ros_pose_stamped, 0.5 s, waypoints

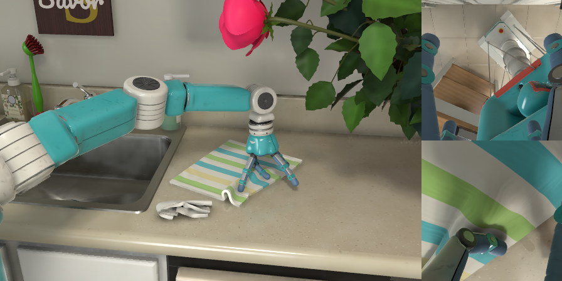R 62 -857 3, -15 -1 -99, -98 -12 15, 73, tips 0 11 109, 92 0 112, 0 98 106, -89 0 114. L 287 -41 328, 0 0 -100, 0 -100 0, 126, tips 0 73 123, 73 0 123, 0 -73 123, -73 0 123. Camera -657 -147 578, 73 -54 -42, -60 -80 0
right_pose: {position: {x: 0.0617, y: -0.8568, z: 0.0032}, orientation: {x: 0.746, y: -0.662, z: -0.053, w: 0.055}}
right_gripper: {position: 0.0733}
right_thumb: {thumb_x: 0.0000, thumb_y: 0.0112, thumb_z: 0.1087}
right_index: {index_x: 0.0920, index_y: 0.0000, index_z: 0.1123}
right_middle: {middle_x: 0.0000, middle_y: 0.0979, middle_z: 0.1065}
right_ring: {ring_x: -0.0888, ring_y: 0.0000, ring_z: 0.1141}
left_pose: {position: {x: 0.2874, y: -0.0414, z: 0.3275}, orientation: {x: 1.000, y: 0.001, z: 0.000, w: 0.001}}
left_gripper: {position: 0.1261}
left_thumb: {thumb_x: 0.0000, thumb_y: 0.0727, thumb_z: 0.1231}
left_index: {index_x: 0.0728, index_y: 0.0000, index_z: 0.1231}
left_middle: {middle_x: 0.0000, middle_y: -0.0728, middle_z: 0.1231}
left_ring: {ring_x: -0.0728, ring_y: 0.0000, ring_z: 0.1231}

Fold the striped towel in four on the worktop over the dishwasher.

right_pose: {position: {x: 0.0613, y: -0.8242, z: -0.0001}, orientation: {x: 0.633, y: -0.772, z: -0.041, w: 0.030}}
right_gripper: {position: 0.0732}
right_index: {index_x: 0.0934, index_y: 0.0000, index_z: 0.1109}
right_middle: {middle_x: 0.0000, middle_y: 0.0984, middle_z: 0.1059}
right_ring: {ring_x: -0.0858, ring_y: 0.0000, ring_z: 0.1162}
left_pose: {position: {x: 0.2876, y: -0.0419, z: 0.3274}, orientation: {x: 1.000, y: 0.001, z: 0.000, w: 0.001}}
